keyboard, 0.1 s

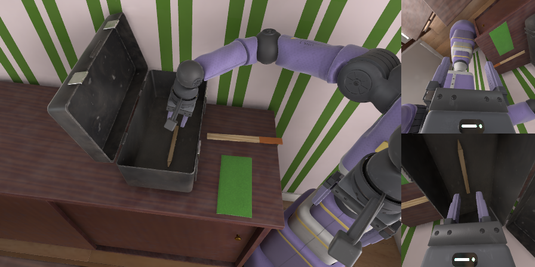R -45 565 491, -21 98 3, -97 -21 13, 30. L 226 370 141, 0 100 0, -63 0 78, 68. Camera 707, 3 78 62, 100 -4 0

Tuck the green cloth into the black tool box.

R> d12 r7 s9 e4 z8
